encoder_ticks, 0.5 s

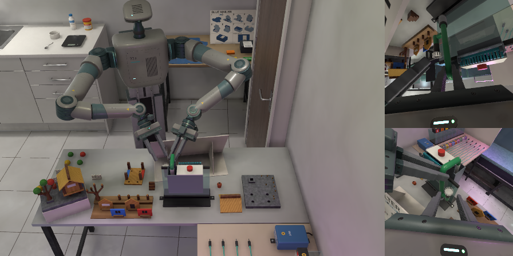R joints 87 30 -104 121 33 -68 -96, 648 -27 251, 65 26 -71, 38 -93 1, 50. L joints 94 36 -116 111 19 -28 81, 701 26 274, 60 -60 -53, 70 72 -3, 18. Torso joints 806. Base. Camera 1949 -186 1491, -75 19 -63, 26 96 -2
3038,2385,862,3424,2427,1272,961,50,3115,2463,728,3314,2263,1726,2969,18,806,0,0,2048

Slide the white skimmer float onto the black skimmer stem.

3117,2423,899,3542,2516,1201,977,50,3084,2472,753,3321,2219,1710,2971,0,806,0,0,2048
